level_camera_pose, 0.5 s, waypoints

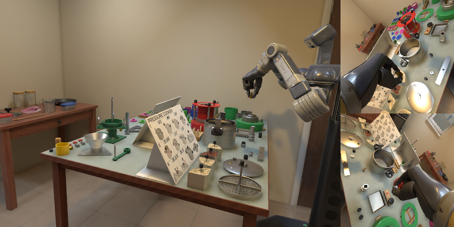R 566 136 1589, 0 100 0, -95 0 -32, 2, tips 16 35 125, 16 59 126, 7 45 63, -10 43 56, -22 42 51. L 411 138 1155, 0 100 0, 54 0 -84, 5, tips 15 -33 123, 16 -60 125, 6 -45 62, -10 -43 56, -22 -42 51. Base. Camera 493, 1 21 98, 100 -4 0
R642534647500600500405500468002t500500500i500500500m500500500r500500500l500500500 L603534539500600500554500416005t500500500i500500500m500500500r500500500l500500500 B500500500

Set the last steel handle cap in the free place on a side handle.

R635534646500600500405500470000t500513496i503486495l501499500 L606550547501600500554499416000t501489496i502512496
